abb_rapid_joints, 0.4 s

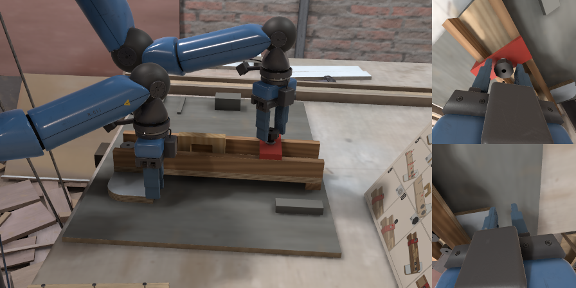R joints -43 4 100 0 -104 35, 360 40 879, 0 -1 -100, 14 -99 1, 29. L joints 5 23 83 0 -106 -42, 568 260 929, 0 0 -100, -60 -80 0, 47. Torso joints 758. Base. Camera 654 -749 1411, -19 87 -46, 98 22 2
T_ROB_R: MoveAbsJ [-42.6,4.0,99.9,-0.4,-103.9,34.6], vmax, fine, tool0;
T_ROB_R: g_MoveTo 28.7;
T_ROB_L: MoveAbsJ [5.3,22.6,83.3,0.0,-105.9,-42.4], vmax, fine, tool0;
T_ROB_L: g_MoveTo 46.9;
Set_torso [757.6];
Set_base [0.0,0.0,0.0];

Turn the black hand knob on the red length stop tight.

T_ROB_L: MoveAbsJ [5.1,22.7,83.3,-0.1,-105.9,11.9], vmax, fine, tool0;
Set_base [0.0,0.1,0.0];
